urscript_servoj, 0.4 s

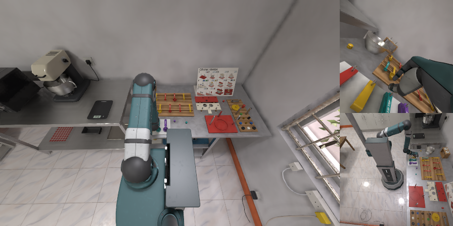R joints 91 61 126 -65 1, 66 -488 81, 0 -36 -93, -3 -93 36, 3, tips 15 33 124, 16 60 125, 6 43 74. Torso joints 779. Base. Head -90 53. Camera -60 98 922, 0 -60 -80, -100 0 0
servoj([1.5917, 1.0716, 2.1968, -1.1376, 0.0180])
rq_move(246)
set_thumb([0.015, 0.033, 0.124])
set_index([0.016, 0.060, 0.125])
set_middle([0.006, 0.043, 0.074])
set_torso([0.779])
set_base([0.000, 0.000, 0.0000])
set_head([-1.5721, 0.9253])

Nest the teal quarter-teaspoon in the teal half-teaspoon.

servoj([1.5497, 1.1428, 1.9266, -1.0066, 0.0191])
rq_move(247)
set_thumb([0.015, 0.034, 0.124])
set_base([0.000, 0.000, 0.0002])
